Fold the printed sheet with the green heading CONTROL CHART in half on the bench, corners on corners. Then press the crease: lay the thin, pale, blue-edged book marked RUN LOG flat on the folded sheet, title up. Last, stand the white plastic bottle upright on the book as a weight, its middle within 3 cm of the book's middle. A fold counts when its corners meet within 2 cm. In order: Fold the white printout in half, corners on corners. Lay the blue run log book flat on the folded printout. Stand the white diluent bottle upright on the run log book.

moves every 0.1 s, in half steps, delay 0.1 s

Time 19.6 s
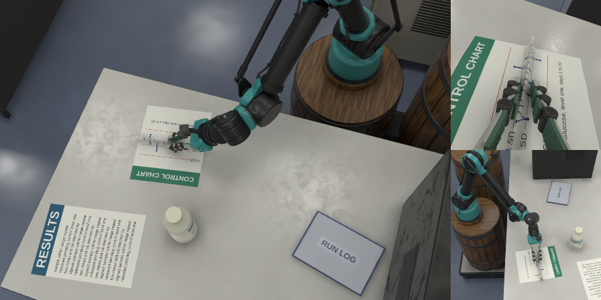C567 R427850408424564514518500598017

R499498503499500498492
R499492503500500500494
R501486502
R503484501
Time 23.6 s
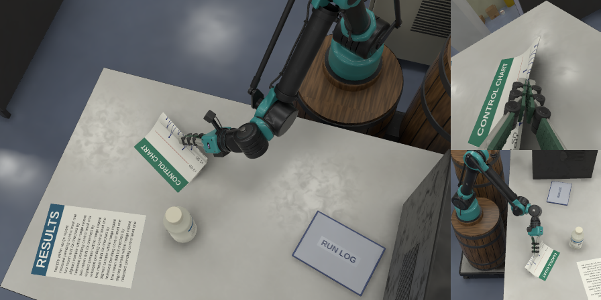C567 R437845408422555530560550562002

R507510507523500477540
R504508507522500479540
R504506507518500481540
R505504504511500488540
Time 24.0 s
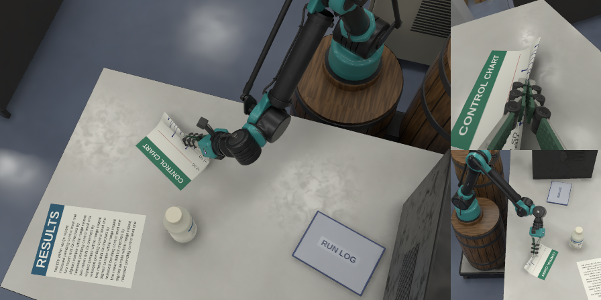C567 R438847409432562539566529569001

R504500502503502498540
R502496503500502500540
R501496502500500500539
hold
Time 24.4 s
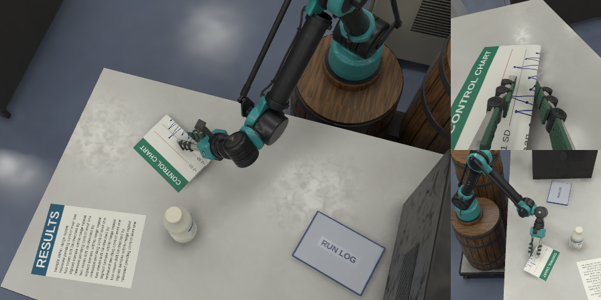C567 R439848409434563542567524570041

hold
hold
hold
hold
R501474502
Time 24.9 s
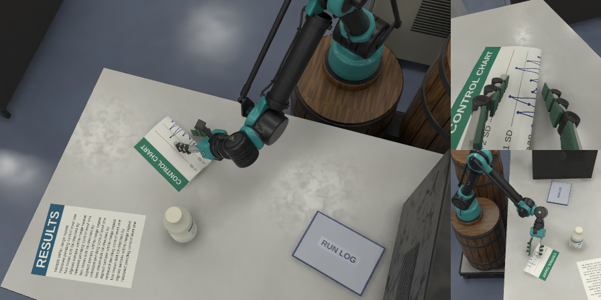C567 R439848409434562542567524570060

R503450498500498500503
R517442475502488499500
R533450445502476496508
R547474419504464495500
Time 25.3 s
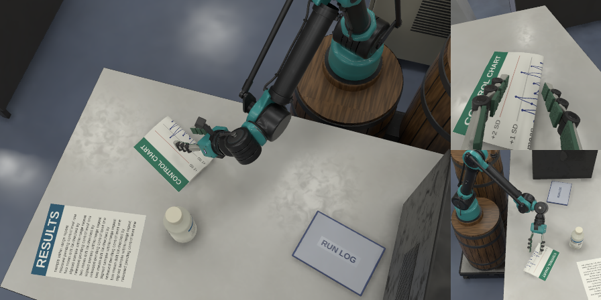C567 R441838405432563538563523574060

R556498403506456494512
R564508396506452491500
R567510399505452492505
R572508402504452495500
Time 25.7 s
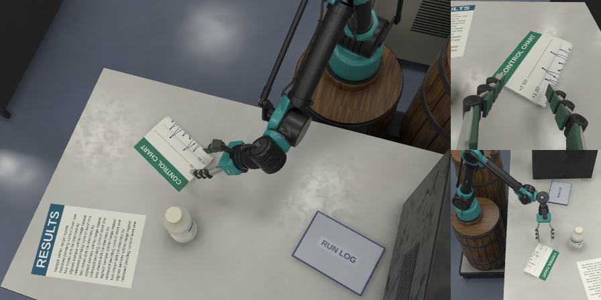C567 R453838384427566518537516591074

R576506405504454495505
R581506409504454495500
R583506412505452497505
R588504416503452498500
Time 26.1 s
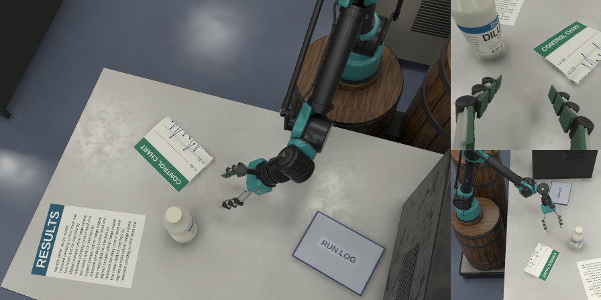C567 R470840363426567496505511599084

R592502418504454499505
R597500422504454499500
R599500425503454501505
R602500433501456502500
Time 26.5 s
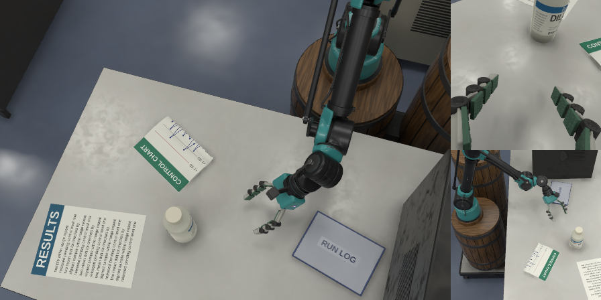C567 R490841346431568474471507595093

R604498437501456502505
R609498440502456503500
R611496444502456503505
R612494448501456504500
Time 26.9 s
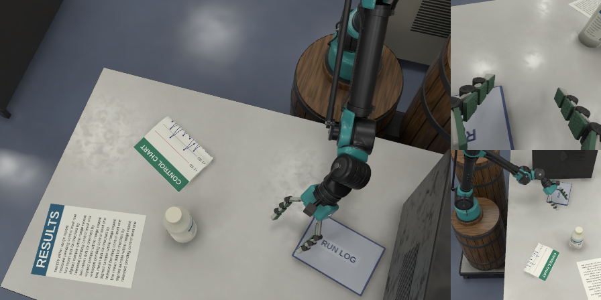C567 R513841332441567455442504582102

R614494454499456506505
R613500457499458506500
R602508462498462504500
R566524476498474501500
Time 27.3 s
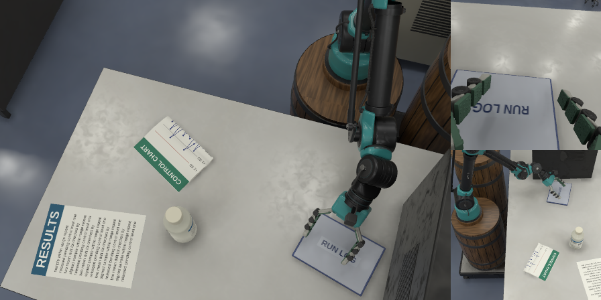C567 R537841322454564439420500560109

R529534490500488500500
R511524498
R503508501
hold
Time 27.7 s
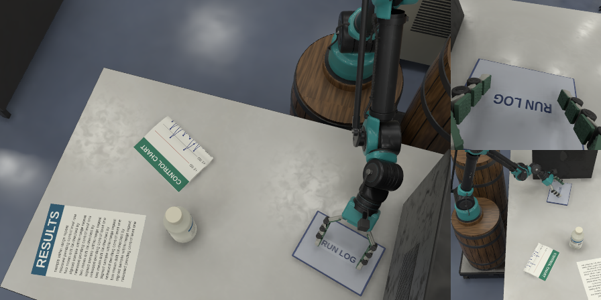C567 R543846319459564435416500554109

hold
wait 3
R499498503
hold
hold
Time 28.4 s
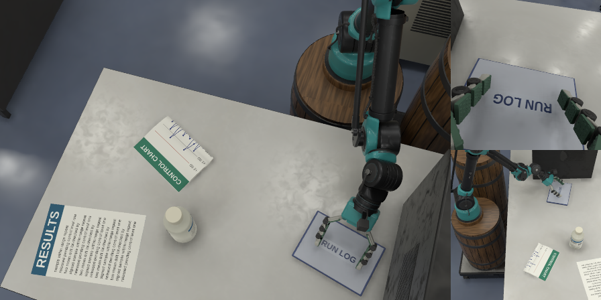C567 R543846319459564435416500554109

hold
R501508502
R501520502
R501522502
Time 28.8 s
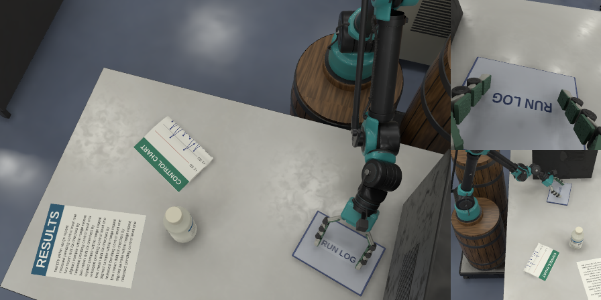C567 R542848319459564435416500554109

R502516506
R506508520
R511504538502502499500
R512504552
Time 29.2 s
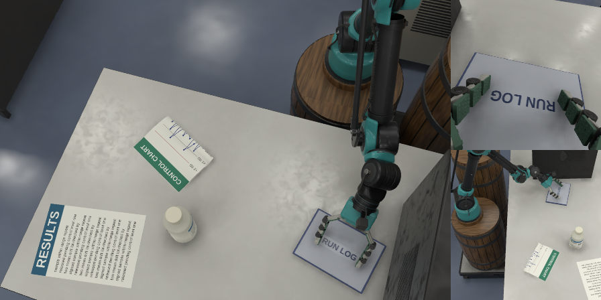C567 R543851323459564435416500554110

R513504561502502499500
R518504567503504498500
R518504572
R518504574503504498500
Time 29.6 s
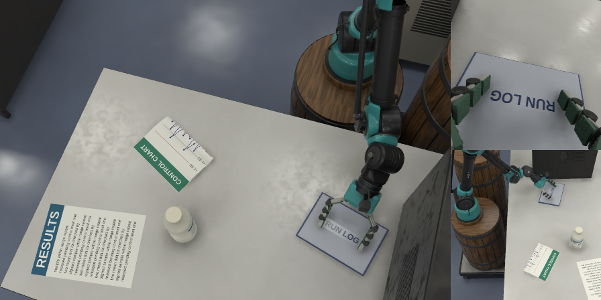C567 R546851335458565436417500555111

R518504574
R519504573502504499500
R520504575503504498500
R518504574503504498500
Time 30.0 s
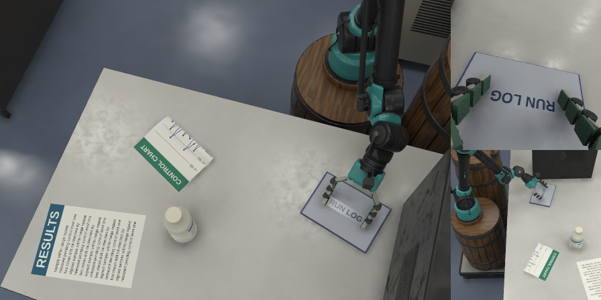C567 R550851350457565438418500557111

R518504574503504498500
R518504574503504498500
R519504573502504499500
R518504574502504499500
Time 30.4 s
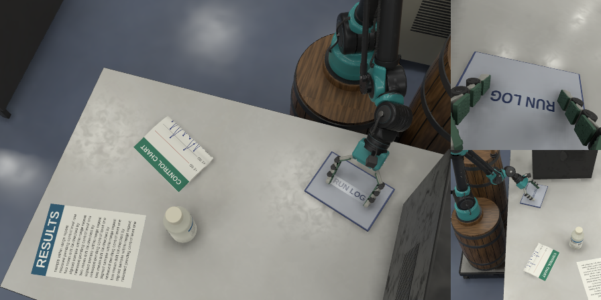C567 R554851366456567440420500560111

R519504573503504498500
R518504574503504498500
R518504574503504498500
R518504574503504498500
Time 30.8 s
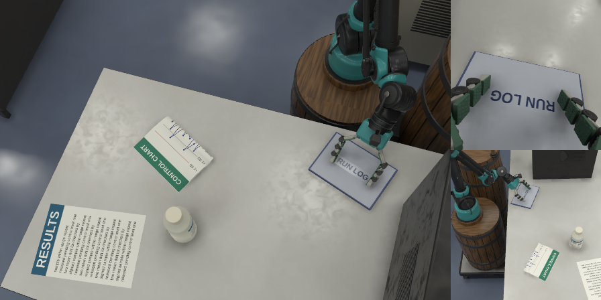C567 R558851381454567442421500562110

R518504572
R517504566502502499500
R515504559503504498500
R512504552
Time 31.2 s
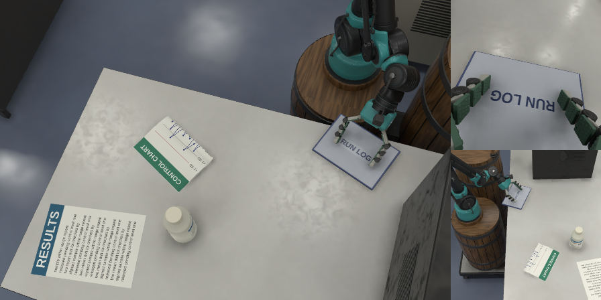C567 R561851396454568443423500563110

R509504542
R505504526
hold
R501504502502502499500
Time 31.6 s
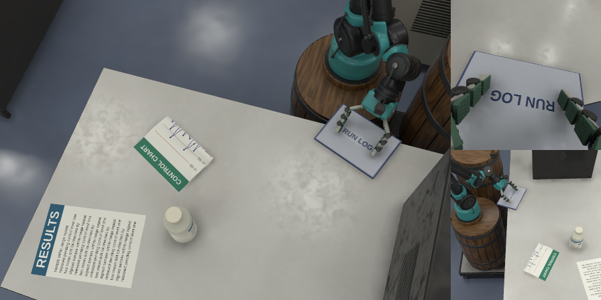C567 R563851403453569444423500564110

hold
hold
R503484508502500499505
R508462516499504496500
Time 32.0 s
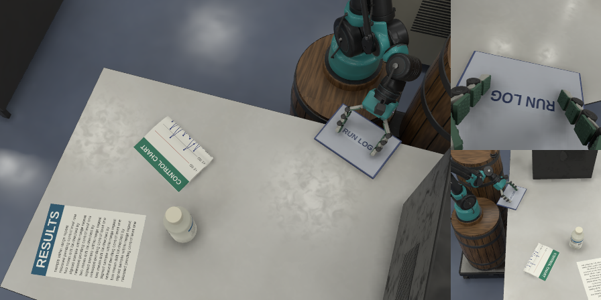C567 R563850403453569445424500564110

R519456526487520484500
R531464530476536470482
R540478531470546462500
R540488531470550458462
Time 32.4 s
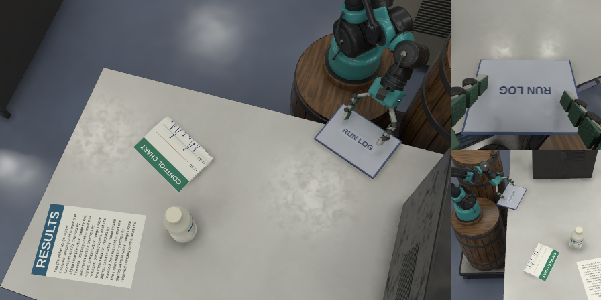C567 R568842409454570446438519576116

R537492531470552458500
R534492533468552459460
R532492534468554459460
R529490534468554459460
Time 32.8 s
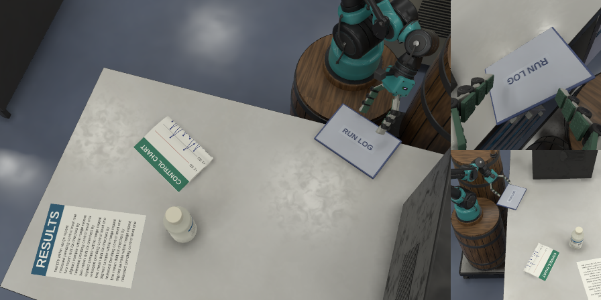C567 R576841416455571446482551584097

R526490536467554460461
R522492533467552460467
R515508526471546464500
R505524516479538471500
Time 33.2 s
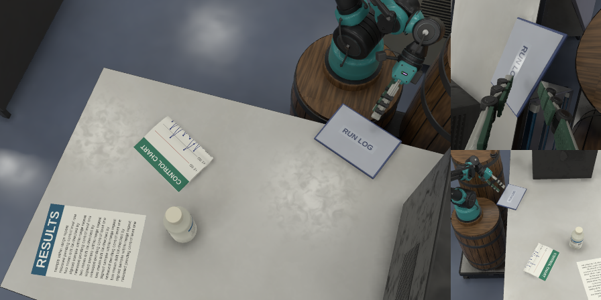C567 R581839424456571446530569566042

R498534501487522484500
R493536493497508495500
R496522493
hold
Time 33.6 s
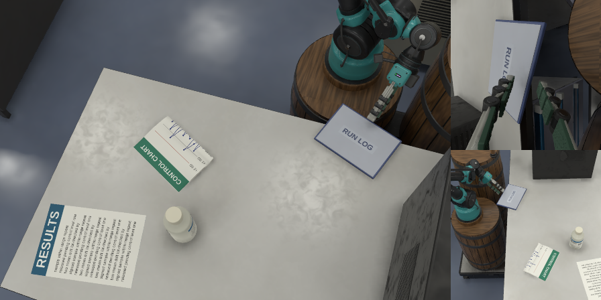C567 R580847424455572446546570555042

hold
hold
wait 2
R501500497
R502500496
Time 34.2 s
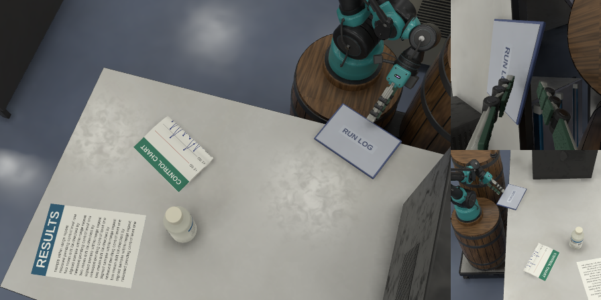C567 R580847424455572447546570555042

hold
hold
hold
R493510490
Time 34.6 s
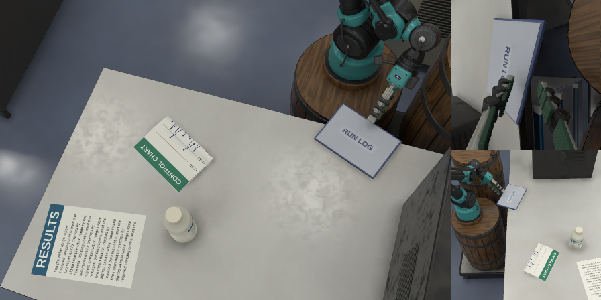C567 R580847423455572447546570555042

R484522479
R481524474
R480518477
R486498483498500501500
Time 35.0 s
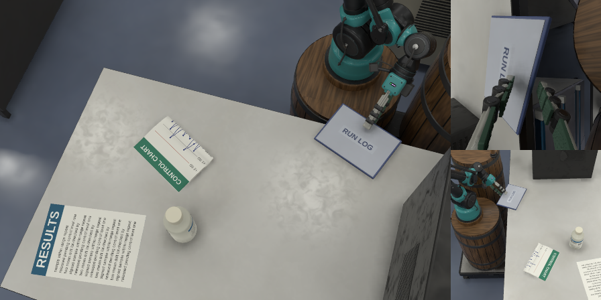C567 R577852419455572447546570555042

R493474490495500503500
R496454493493500507500
R495444492489500509500
R492442491489500509500
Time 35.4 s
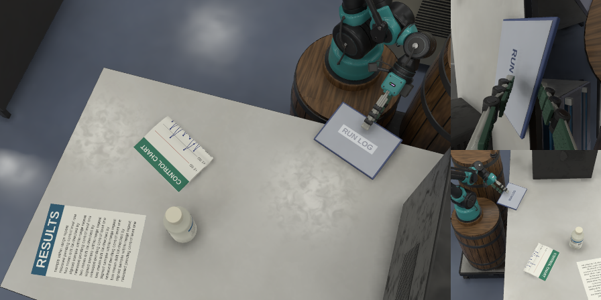C567 R575845417453568444544573553042

R490442488490500507460
R488448486492500505460
R488458486494500506460
R493474490
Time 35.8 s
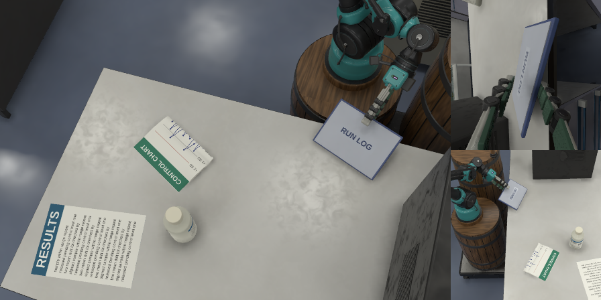C567 R572834415450563440540578548042

R499490496498500501460
hold
R502498499498500501500
hold
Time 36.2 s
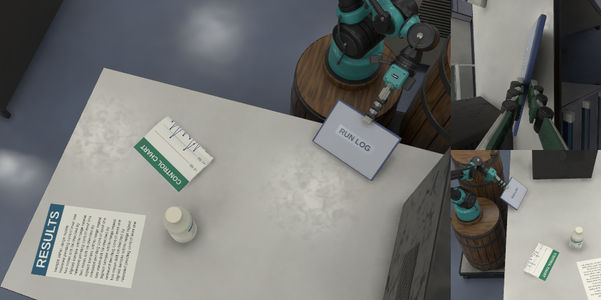C567 R572832414449562440539579547008

hold
R502476499
R494456499502500499500
R471454500506500498500
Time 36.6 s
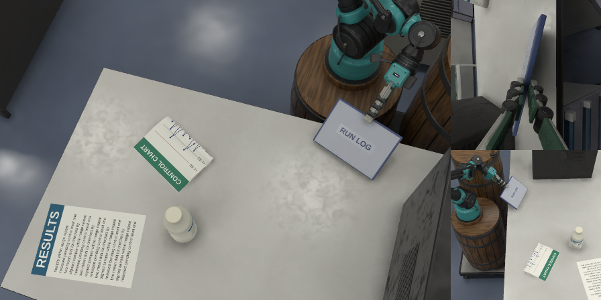C567 R572829414449562440540578548007

R445462500511498498500
R435474499514498496500
R435486499512500497500
R438494500512500497500
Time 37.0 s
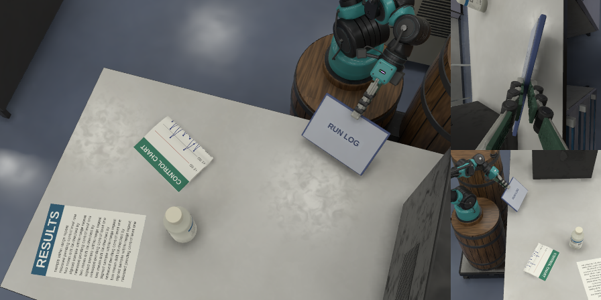C567 R561822414453570446542572556007

R438498500512500497500
R437498498512500497500
R434496498511500498500
R434496498509500496500
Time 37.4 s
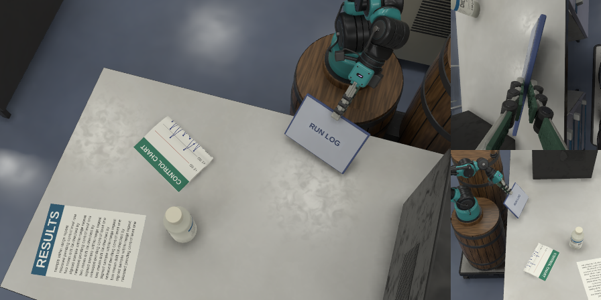C567 R547822413456576453545564562007

R432498499509498496500
R430498498509498496500
R427496498508500495500
R421496497506500494500
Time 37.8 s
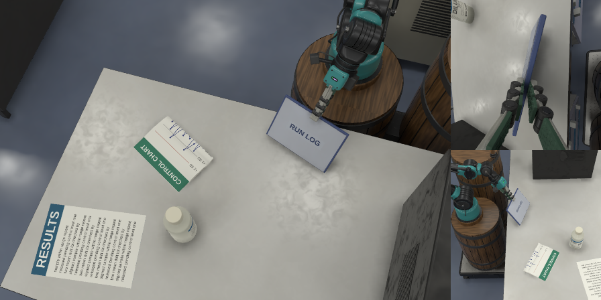C567 R532822413460582458546557567007

R415498498503500493500
R408498498503500493500
R401496498501500494500
R398496497497500495500
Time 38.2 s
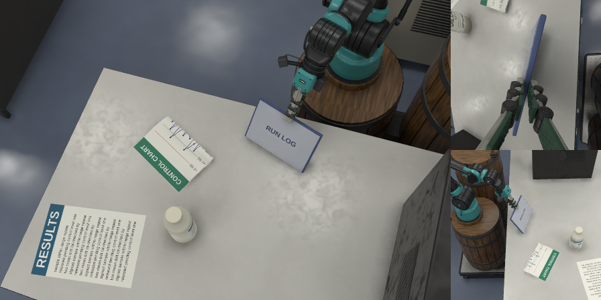C567 R513821413466585459549553569007

R396496499493502497500
R395496497493502500500
R397496496491504501500
R397494496489506505500
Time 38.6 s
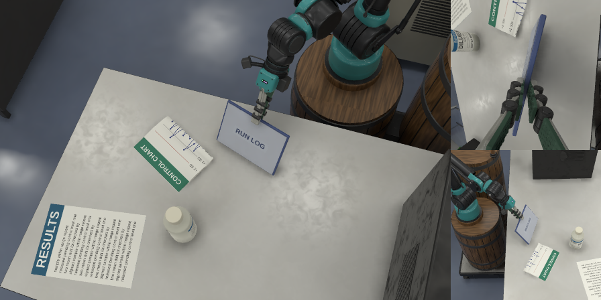C567 R490821412469583454551555566007

R398494497488506508500
R398494497488508510500
R396496499487510513500
R395494497487512516500
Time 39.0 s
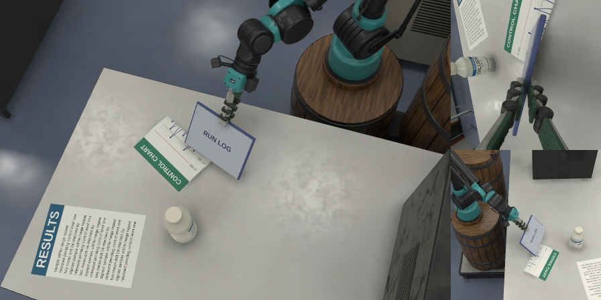C567 R467820412462577449551564558007

R397494496488512518500
R400496496489514519500
R405500498489514519500
R432512499490510514500
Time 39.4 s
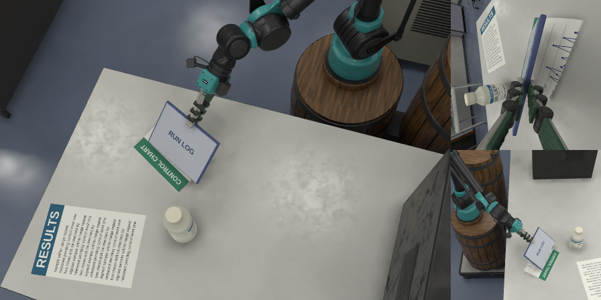C567 R444820411448566446547575547007

R464524500494506509500
R488520500
hold
hold
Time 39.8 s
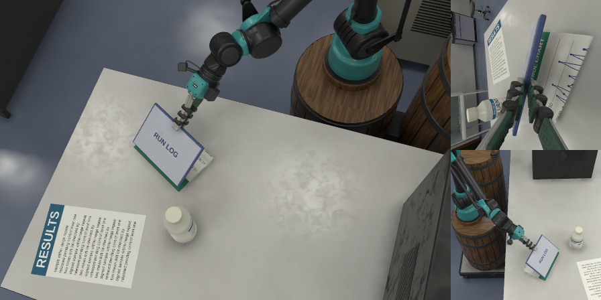C567 R436825411443561446545579542007

hold
hold
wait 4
R503508501
R503520501
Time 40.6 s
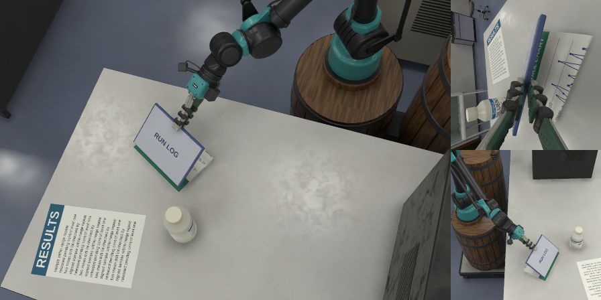C567 R437824411443562446545579543007

R501524502
R501522502500500500527
hold
hold
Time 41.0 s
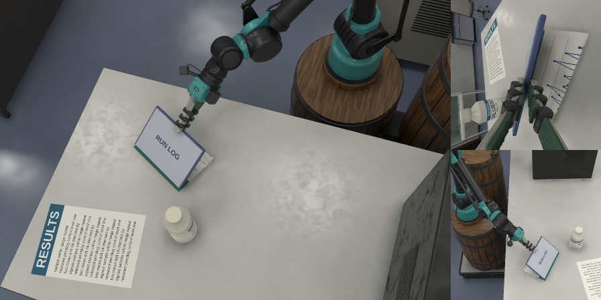C567 R437830411443562446545579542007

hold
R500498500
hold
hold
